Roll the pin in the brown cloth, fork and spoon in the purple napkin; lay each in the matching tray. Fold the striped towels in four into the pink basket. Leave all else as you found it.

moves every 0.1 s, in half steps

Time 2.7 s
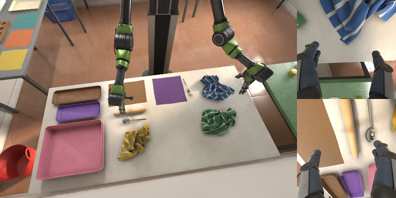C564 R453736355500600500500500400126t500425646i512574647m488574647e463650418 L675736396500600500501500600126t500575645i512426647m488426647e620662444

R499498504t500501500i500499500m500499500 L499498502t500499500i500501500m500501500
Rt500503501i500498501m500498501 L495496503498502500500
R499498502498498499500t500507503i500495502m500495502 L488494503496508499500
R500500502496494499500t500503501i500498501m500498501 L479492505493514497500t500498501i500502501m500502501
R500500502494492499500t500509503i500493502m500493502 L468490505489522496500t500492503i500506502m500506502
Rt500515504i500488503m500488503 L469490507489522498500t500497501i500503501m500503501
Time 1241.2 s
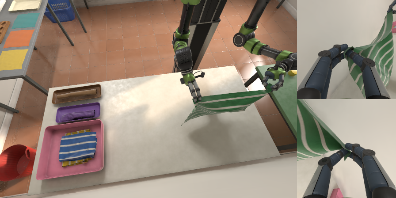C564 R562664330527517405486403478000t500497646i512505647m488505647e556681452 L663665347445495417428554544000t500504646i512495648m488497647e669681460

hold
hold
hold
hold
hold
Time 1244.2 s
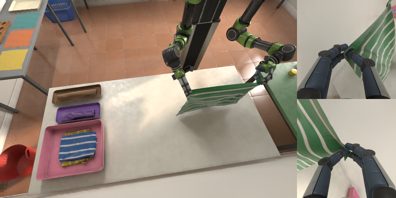C564 R555676347535518408470410470000t500497646i512505647m488505647e562680467 L664676365447507415436562545000t500504646i512495648m488496647e661681476

L500498502
hold
hold
hold
hold
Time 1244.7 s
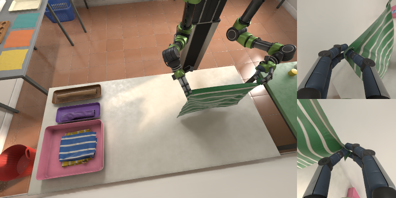C564 R555676347535518408470410470000t500497646i512505647m488505647e562680467 L664676364447507415436562545000t500504646i512495648m488496647e661681476

hold
hold
hold
hold
hold
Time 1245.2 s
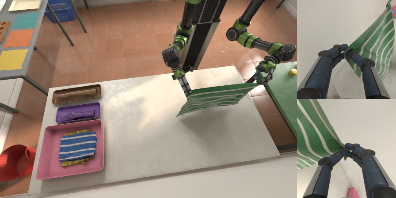C564 R555676347535518408470410470000t500497646i512505647m488505647e562680467 L664676364447507415436562545000t500504646i512495648m488496647e661681475

hold
hold
hold
hold
hold
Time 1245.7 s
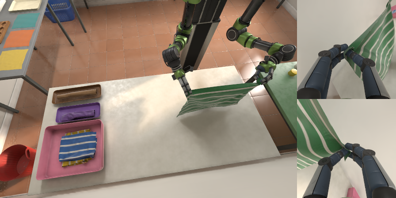C564 R555676347535518408470410470000t500497646i512505647m488505647e562680467 L664676364447507415436562545000t500504646i512495648m488496647e661681475

hold
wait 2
R500502500 L500504500
R501508494502500502500 L501508494
R500516486501500504500 L502516486500502498500
R501522480501502506500 L505522481501502496500
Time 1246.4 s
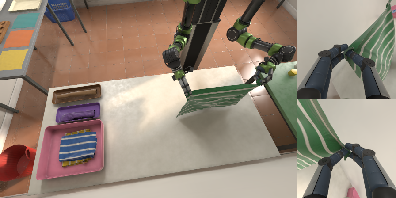C564 R556677345535519408471409470000t500497646i512505647m488505647e562680466 L664677363447507415436562545000t500504646i512495648m488496647e661681475

R502526476503502507500 L506528475501502494500
R505528472503502507500 L507530473499502494500
R505528470503502507500 L505530470499502494500
R505526470503502507500 L505528468499502492500
R505526468503502509500 L505528468499502492500
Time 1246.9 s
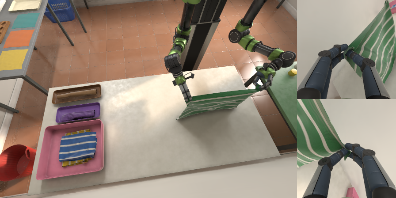C564 R556683339533523408475409468000t500497646i512505647m488505647e559681463 L665683357446509416440565546000t500504646i512495648m488496647e664681470

R505526468503502509500 L506526466499500492500
R508526467503502509500 L508526467499500492500
R506524464503500509500 L506522466499502492500
R506520464505500507500 L506520464499502492500
R506518463505500509500 L506518463499502492500
